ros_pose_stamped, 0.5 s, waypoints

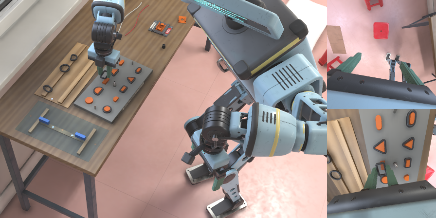R 472 -285 63, -1 0 -100, -68 73 1, 25. L 429 364 306, 0 0 -100, 0 -100 0, 110. Base. Camera 919 911 1456, -32 -53 -78, -89 44 7
right_pose: {position: {x: 0.4722, y: -0.2845, z: 0.0632}, orientation: {x: 0.364, y: -0.931, z: -0.001, w: 0.004}}
right_gripper: {position: 0.0250}
left_pose: {position: {x: 0.4294, y: 0.3638, z: 0.3061}, orientation: {x: -1.000, y: 0.000, z: 0.000, w: 0.000}}
left_gripper: {position: 0.1100}
base: {forward: 0.0000, left: 0.0000, turn_left: 0.000}

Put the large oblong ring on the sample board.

right_pose: {position: {x: 0.4721, y: -0.2808, z: 0.0518}, orientation: {x: 0.306, y: -0.952, z: -0.001, w: 0.004}}
right_gripper: {position: 0.0190}
left_pose: {position: {x: 0.4294, y: 0.3637, z: 0.3064}, orientation: {x: -1.000, y: 0.000, z: 0.000, w: 0.000}}
base: {forward: 0.0000, left: 0.0001, turn_left: 0.000}
